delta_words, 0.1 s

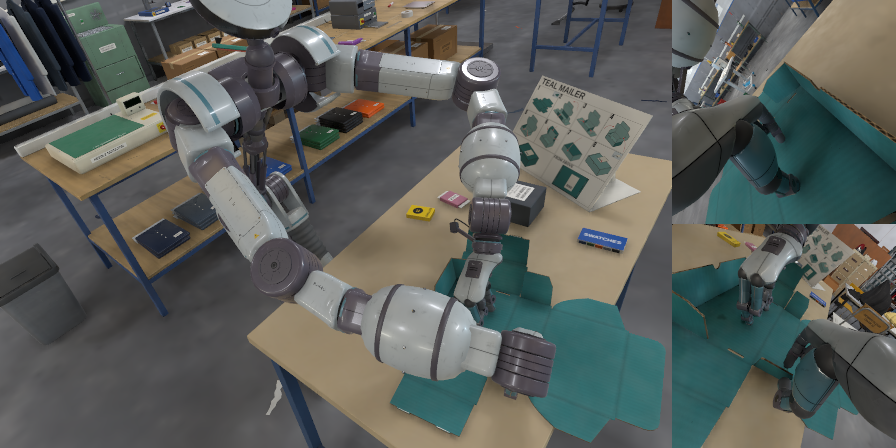R 231 831 509, -1 100 1, 55 0 84, 9, tips 24 36 133, 26 77 135, 9 54 93. L 203 850 679, 20 97 -17, 61 1 79, 45, tips 20 -6 153, 22 -90 153, 9 -54 91. Base. Camera 1673, -10 60 80, 99 17 0

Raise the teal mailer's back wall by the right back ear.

R right 3 down 4 away 1 tipaway 0 close 4t500503500i500496500m500501500 L right 1 down 22 near 1 tipaway 1 open 3t502496500i500485501m500500500 B500500500
